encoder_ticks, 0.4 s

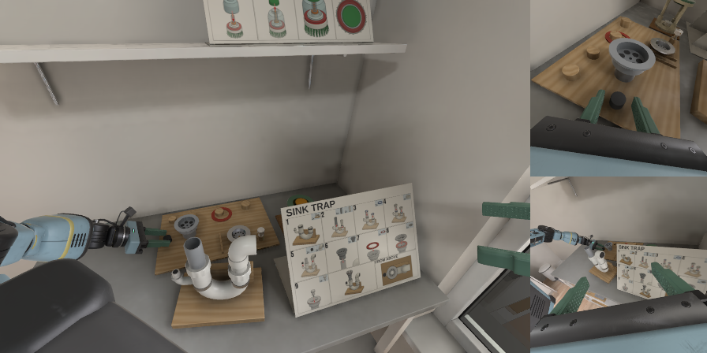R joints 63 49 -27 117 -76 66 -19, 443 -138 422, 23 89 -40, 96 -27 -4, 110. L joints 56 75 -93 55 15 46 -122, 432 606 32, 71 -43 -55, -51 -86 2, 48. Torso joints 500. Base. Camera 116 40 645, 75 38 -55, 45 -89 0
2764,2602,1743,3380,1182,2797,1836,110,2682,2897,988,2676,2214,2573,664,48,500,0,0,2048

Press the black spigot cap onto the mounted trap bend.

2763,2602,1743,3380,1183,2797,1836,110,2680,2885,991,2664,2214,2571,664,48,500,0,0,2048
